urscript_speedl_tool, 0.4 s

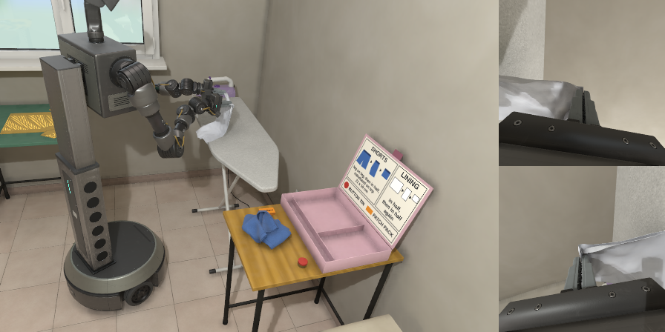R -42 776 1880, 76 14 64, -13 99 -5, 4. L -79 752 1979, 97 14 20, 13 -99 5, 2. Base. Camera 1049, 5 53 85, 100 -9 0

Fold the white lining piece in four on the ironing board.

speedl(in_tool([0.024, 0.073, 0.061, -0.03, 0.01, 0.01]), a=5) # right
rq_move(242) # right
speedl(in_tool([0.007, -0.075, 0.065, 0.03, 0.02, 0.01]), a=5) # left
rq_move(255) # left
set_base([0.000, 0.000, 0.000])
